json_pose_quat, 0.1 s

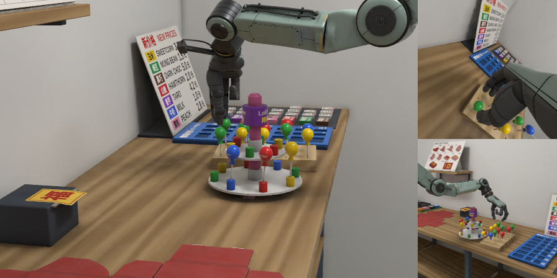R 769 -234 983, 0 0 -100, 26 -97 0, 47, tips 19 23 149, 31 89 150, 8 90 150, -13 49 79. Base. Camera 317 1330 1324, 28 -93 -24, -96 -29 -2
{"arm": {"position": [0.769, -0.234, 0.983], "rotation": [0.001, -0.991, -0.131, -0.001], "gripper": 0.047, "thumb": [0.019, 0.023, 0.149], "index": [0.031, 0.089, 0.150], "middle": [0.008, 0.090, 0.150], "ring": [-0.013, 0.049, 0.079]}, "base": [0.000, 0.000, 0.000]}

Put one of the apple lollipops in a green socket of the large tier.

{"arm": {"position": [0.769, -0.233, 0.977], "gripper": 0.046, "thumb": [0.019, 0.024, 0.149], "index": [0.031, 0.087, 0.150], "middle": [0.008, 0.089, 0.150], "ring": [-0.013, 0.048, 0.079]}}
